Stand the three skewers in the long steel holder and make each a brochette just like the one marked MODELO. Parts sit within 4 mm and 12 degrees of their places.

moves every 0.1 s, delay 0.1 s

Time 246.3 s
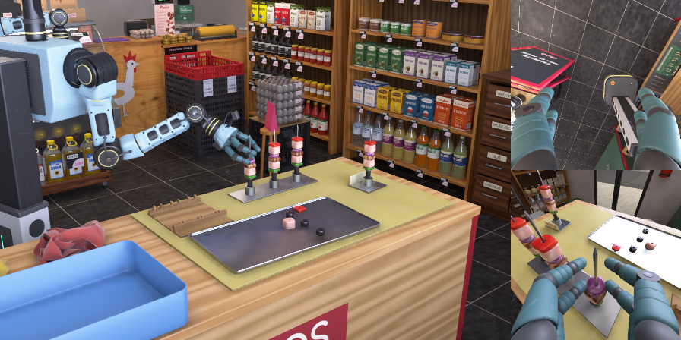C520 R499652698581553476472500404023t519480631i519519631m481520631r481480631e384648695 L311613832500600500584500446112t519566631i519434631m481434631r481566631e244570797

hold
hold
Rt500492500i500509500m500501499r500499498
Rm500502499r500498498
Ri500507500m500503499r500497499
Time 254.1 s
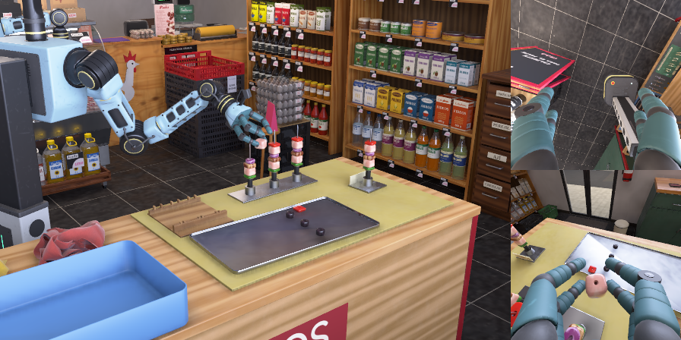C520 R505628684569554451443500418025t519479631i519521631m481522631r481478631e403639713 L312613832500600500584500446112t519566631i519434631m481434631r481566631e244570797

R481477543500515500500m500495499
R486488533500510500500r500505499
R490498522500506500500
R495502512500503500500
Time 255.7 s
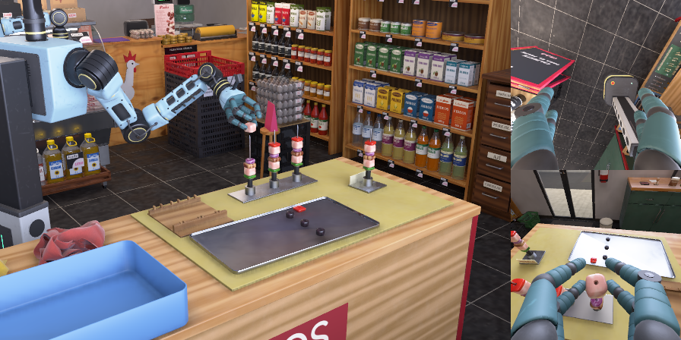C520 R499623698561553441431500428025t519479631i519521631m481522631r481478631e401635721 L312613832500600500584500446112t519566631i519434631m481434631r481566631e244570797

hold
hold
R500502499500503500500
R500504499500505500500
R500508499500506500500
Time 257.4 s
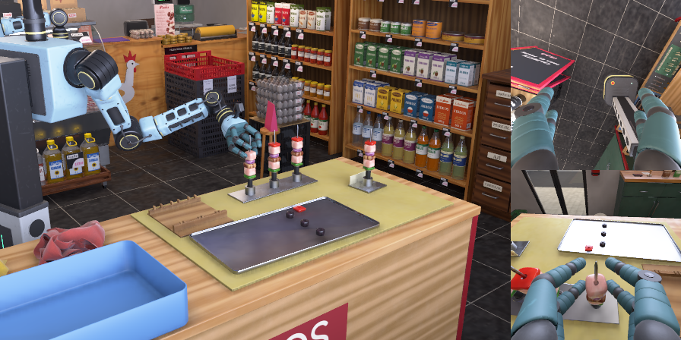C520 R498647698556553437426499433025t519479631i519521631m481521631r481479631e396639716 L311613832500600500584500446112t519566631i519434631m481434631r481566631e244570797

hold
R501501498
Rt500494500i500507500m500498498r500502498
Rt500493500m500500498r500500498
Ri500506500m500501498r500499499
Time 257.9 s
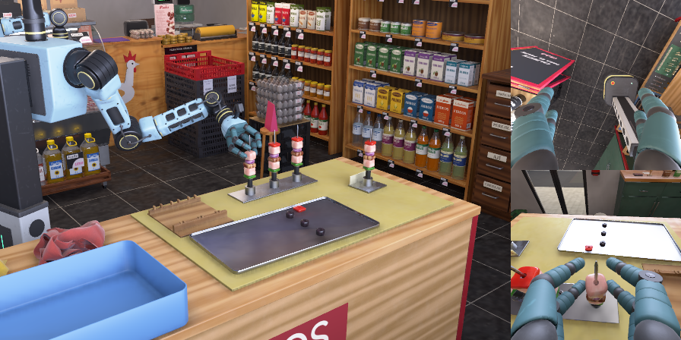C520 R499647698556553437426499433034t519474631i519525631m481522630r481478630e396639716 L311613832500600500584500446112t519566631i519434631m481434631r481566631e244570797

Rm500502499r500498500
R500498499m500502500r500497500
R500489499m500503500r500496500
R500478499m500504501r500496501
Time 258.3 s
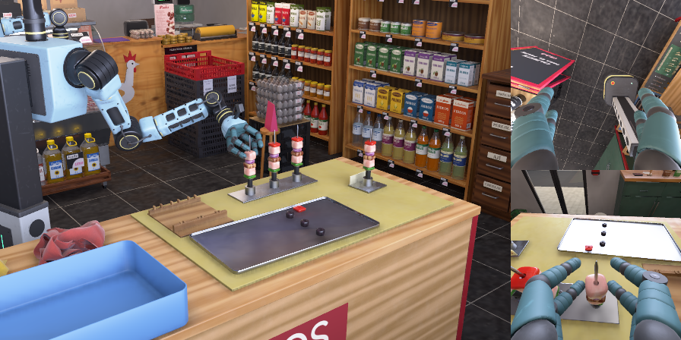C520 R499646698556553437426499433039t519472631i519528631m481524630r481475630e396639716 L312613832500600500584500446112t519566631i519434631m481434631r481566631e244570797

R500464498
R501456497
R507460492501495500500m500501501
R515471485501490499500
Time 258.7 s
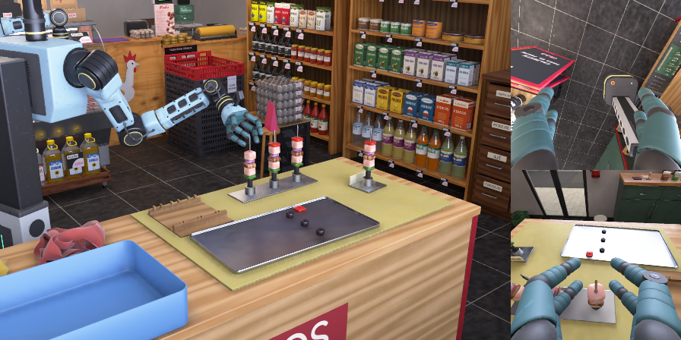C520 R499633697557554438427499432040t519472631i519528631m481528631r481472631e400636719 L312613832500600500584500446112t519566631i519434631m481434631r481566631e244570797

R523486477500484499500
R529497472500480499500
R530506471500478500500
R530511472500477500500e511512472
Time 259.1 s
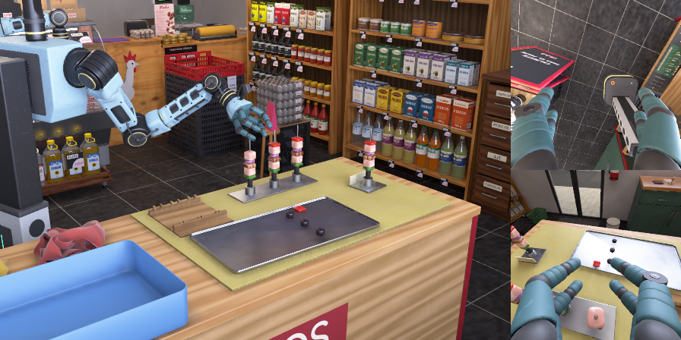C520 R509631689569554452443500418040t519472631i519528631m481528631r481472631e404638715 L312613832500600500584500446112t519566631i519434631m481434631r481566631e244570797

R527514474500476499500
R525515475500476499500
R523517476500476499500
R523518477501476500500
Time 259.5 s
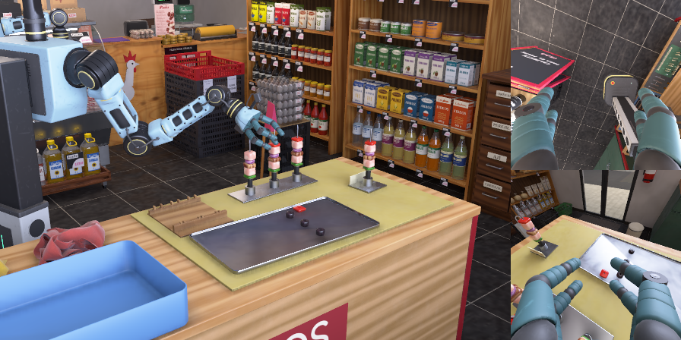C520 R518636682580554472468500405040t519472631i519528631m481528631r481472631e408642704 L312613832500600500584500446112t519566631i519434631m481434631r481566631e244570797

R522520478501476500500
R521521480501476500500
R520523481500476499500
R519524481500476499500
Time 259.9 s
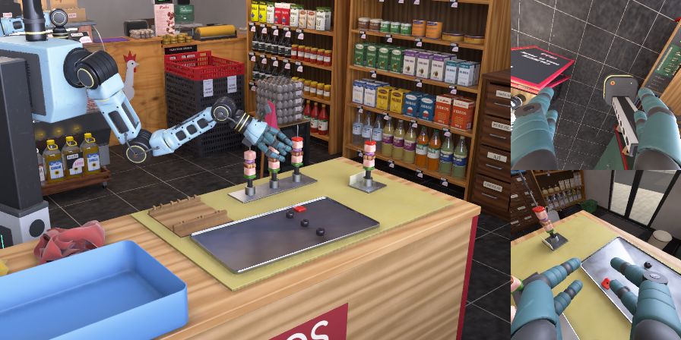C520 R526643676584554496496500400040t519472631i519528631m481528631r481472631e411645690 L312613832500600500584500446112t519566631i519434631m481434631r481566631e244570797

R518526481501476500500
R517528482501476500500
R516531483501476500500
R515534483501476500500
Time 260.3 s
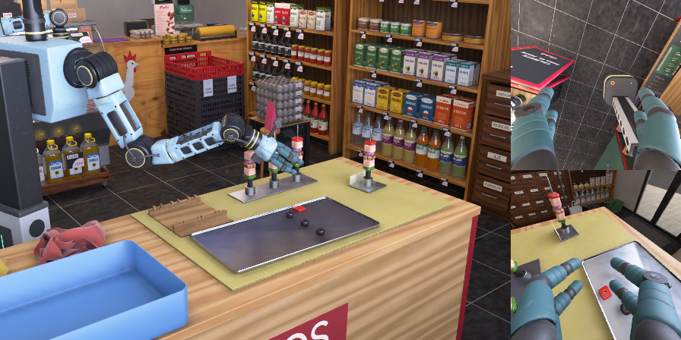C520 R533652671582553520524500403040t519472631i519528631m481528631r481472631e416643675 L312613832500600500584500446112t519566631i519434631m481434631r481566631e244570797

R513538485501476500500
R511540487501478500500
R507535491501483500500
R503528494500489500500
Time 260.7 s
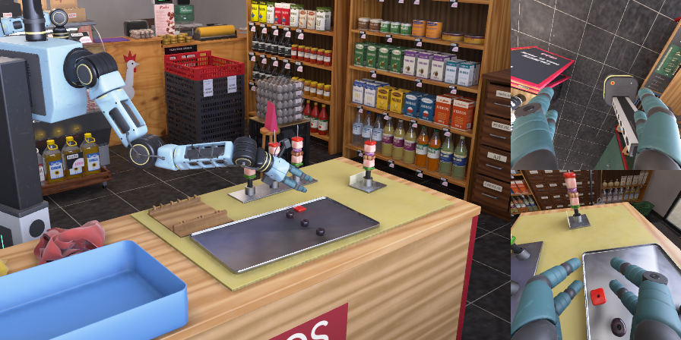C520 R537665667574553542549501413040t519472631i519528631m481528631r481472631e423637665 L312613832500600500584500446112t519566631i519434631m481434631r481566631e244570797

R500517497500494500500
R499509499500497500500
hold
hold
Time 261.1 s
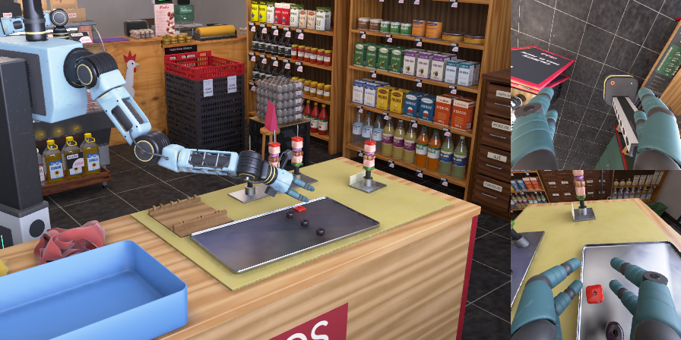C520 R538670667571553546554501416040t519472631i519528631m481528631r481472631e425635664 L312613832500600500584500446112t519566631i519434631m481434631r481566631e244570797

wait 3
R498499500
hold
R498499500
hold
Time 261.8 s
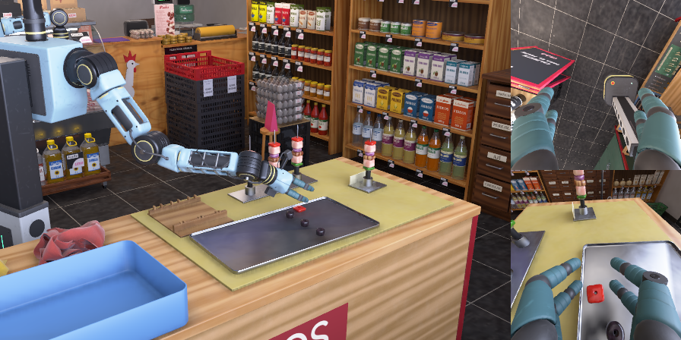C520 R537670667571553546554501416040t519472631i519528631m481528631r481472631e425635664 L312613832500600500584500446112t519566631i519434631m481434631r481566631e244570797

hold
R503503493499499500500
R507507487499498500500
R509513484499497500500
R508517486
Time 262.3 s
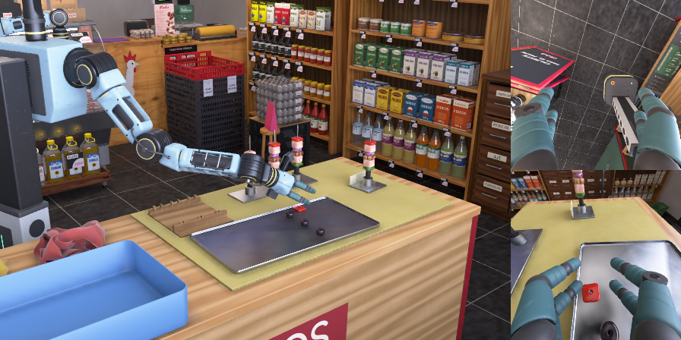C520 R540672664570553547555500417040t519472631i519528631m481528631r481472631e429631662 L312613832500600500584500446112t519566631i519434631m481434631r481566631e244570797

R504516490
R502512494
R501506496500500500500
R503501495
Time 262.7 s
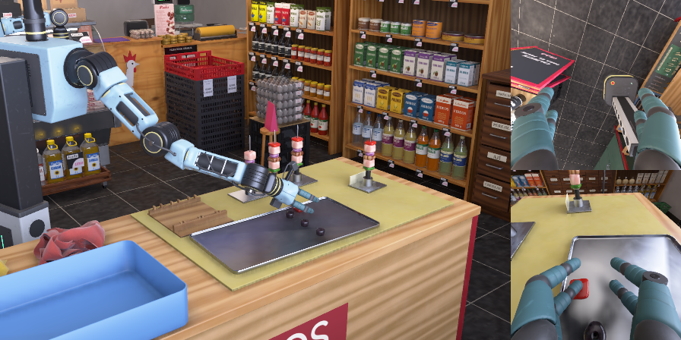C520 R541677661570553548556500417040t519472631i519528631m481528631r481472631e434627661 L312613832500600500584500446112t519566631i519434631m481434631r481566631e244570797

R505501493
R506501492
R505499492
R503496495
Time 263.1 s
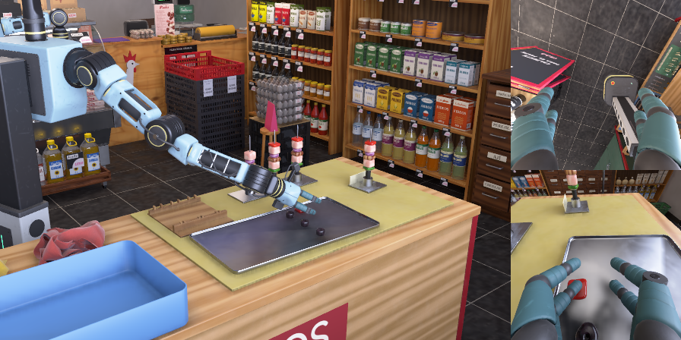C520 R543677659570553548556500417040t519472631i519528631m481528631r481471631e438621659 L312613832500600500584500446112t519566631i519434631m481434631r481566631e244570797

R498490503
R492485511
R487487516
R486491516
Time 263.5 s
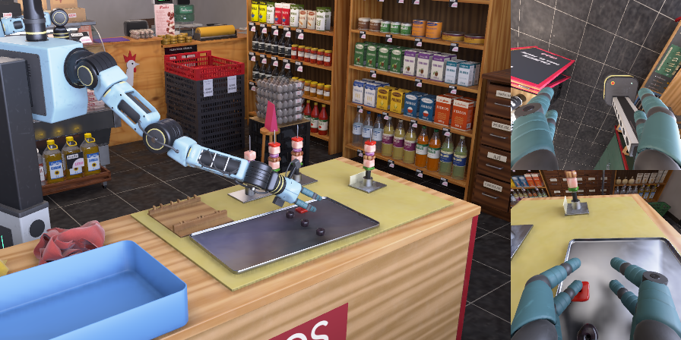C520 R542673661570554547556500417040t519472631i519528631m481528631r481472631e433628661 L312613832500600500584500446112t519566631i519434631m481434631r481566631e244570797

R490496512
R495498507
hold
hold
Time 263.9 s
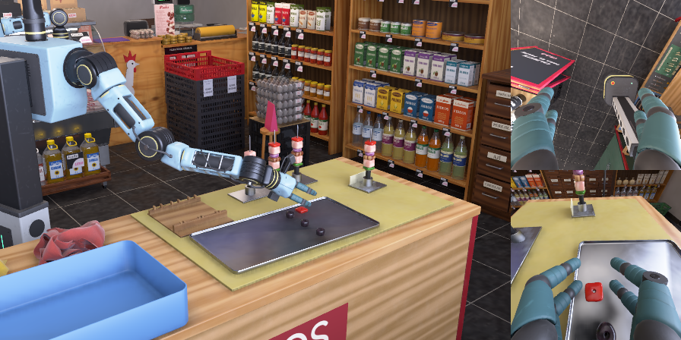C520 R539673665570554547556500417040t519472631i519528631m481528631r481472631e429632662 L312613832500600500584500446112t519566631i519434631m481434631r481566631e244570797

hold
hold
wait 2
R498507501500501500500
R497514501500502500500
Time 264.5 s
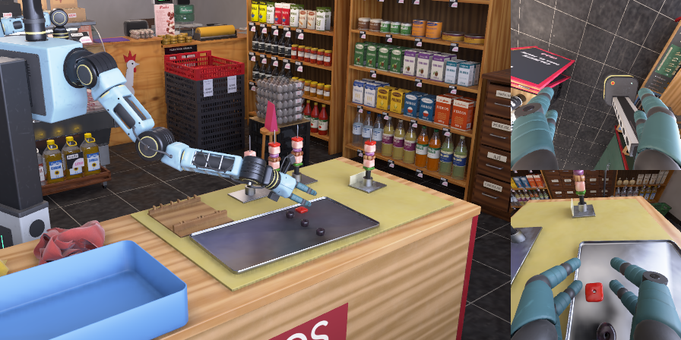C520 R539673665570553547556500417040t519472631i519528631m481528631r481472631e429632662 L312613832500600500584500446112t519566631i519434631m481434631r481566631e244570797

R497518501
R497516500
R498510500
R499505500
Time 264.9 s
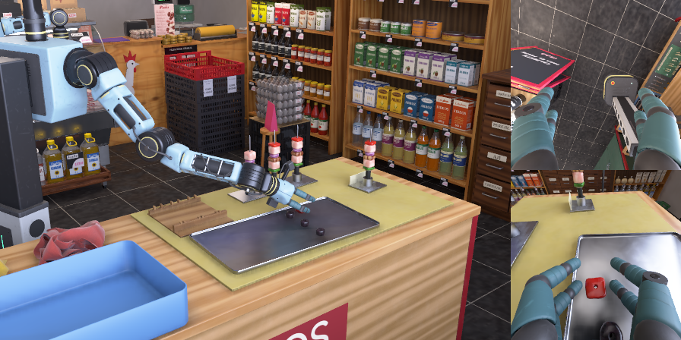C520 R539679665571553546555500416040t519472631i519528631m481528631r481472631e429632663 L312613832500600500584500446112t519566631i519434631m481434631r481566631e244570797

hold
hold
hold
Rt500505500i500495500m500495500r500504500
hold
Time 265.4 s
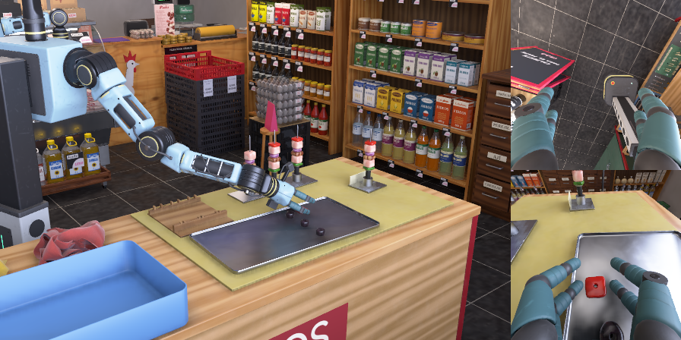C520 R539679665571553546555500416039t519472631i519528631m481528631r481473631e429632663 L312613832500600500584500446112t519566631i519434631m481434631r481566631e244570797

Rt500505500m500495500r500505500
Rt500501500i500499500m500498500r500501500
Rt500504499i500494499m500493498r500506499
Rt500505499i500492498m500490498r500508498
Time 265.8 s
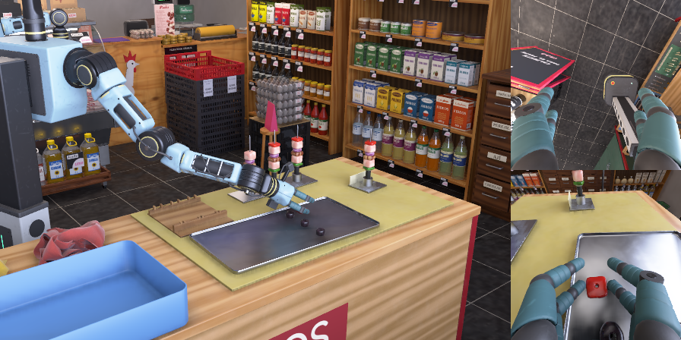C520 R539679665571553546555500416030t519477631i519523631m481525631r481477631e429632663 L312613832500600500584500446112t519566631i519434631m481434631r481566631e244570797

Rt500505499i500492498r500508498
Rt500503499m500491498r500508498
R499499499t500497501i500504502m500499500r500501500
R499491499
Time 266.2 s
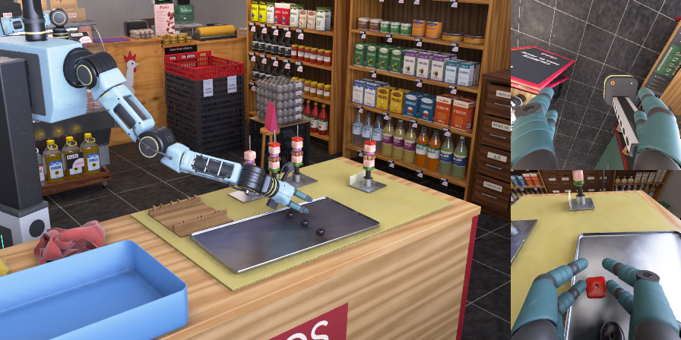C520 R539679665571553546555500416017t519482630i519516629m481522631r481478631e429632663 L312613832500600500584500446112t519566631i519434631m481434631r481566631e244570797

R499480500m500498500
R497463502r500502500
R494450504m500497500
R488442510500501499500
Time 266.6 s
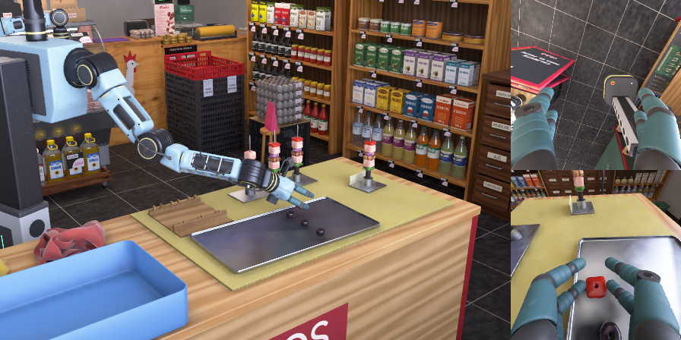C520 R538671665571554546555500416026t519479631i519520631m481523631r481477631e426634662 L312613832500600500584500446112t519566631i519434631m481434631r481566631e244570797

R482442516m500497500r500503500
R476445522500502499500m500496500
R471448526m500496499r500504500
R467452530501501500500
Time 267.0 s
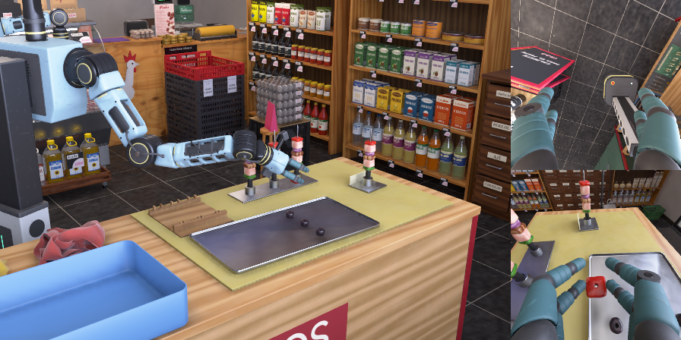C520 R532652671572554544553499415026t519479631i519521631m481522632r481477632e419639663 L312613832500600500584500446112t519566631i519434631m481434631r481566631e244570797

R464456532501501500500r500504499
R462459534501501500500m500496499r500505499
R460462535501501500500r500505498
R458465536501501500500
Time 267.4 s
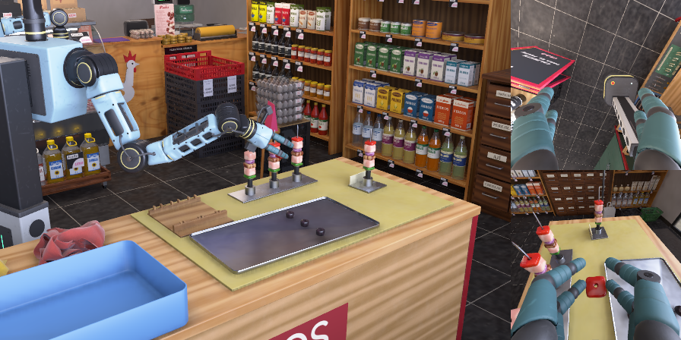C520 R520637682573553543551499414026t519479631i519521631m481522632r481478632e412643666 L312613832500600500584500446112t519566631i519434631m481434631r481566631e244570797

R458468536501501500500m500495499r500505498e483508508
R459473534m500495498
R463480530500500500500
R472491523r500505499
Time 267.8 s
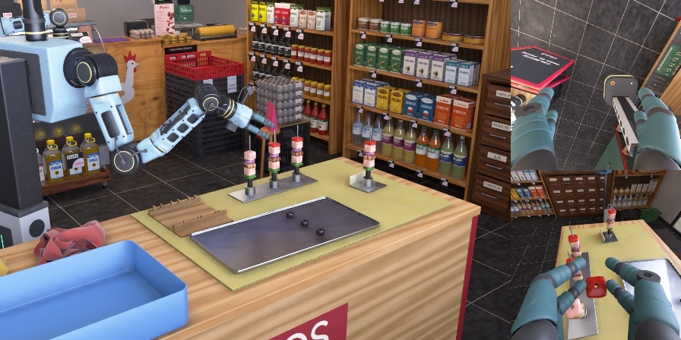C520 R505626694574553541549499413026t519479631i519521631m481522631r481478631e406646669 L312613832500600500584500446112t519566631i519434631m481434631r481566631e244570797

R481500515
R490504508m500494499r500506499
R495503503
Rr500506498
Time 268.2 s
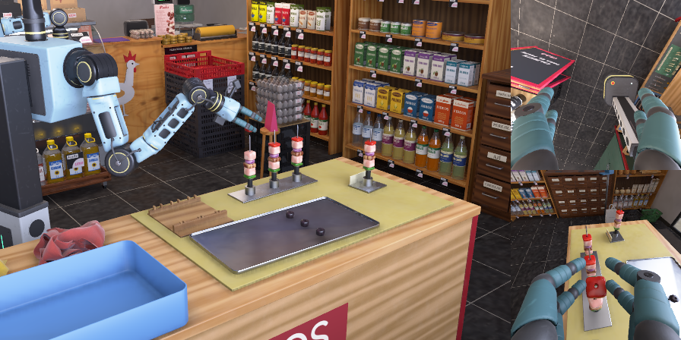C520 R499625700574553541549499413026t519479631i519521631m481522631r481478631e402647670 L312613832500600500584500446112t519566631i519434631m481434631r481566631e244570797

hold
Rm500494498r500506498
Rr500506498
Rm500493498
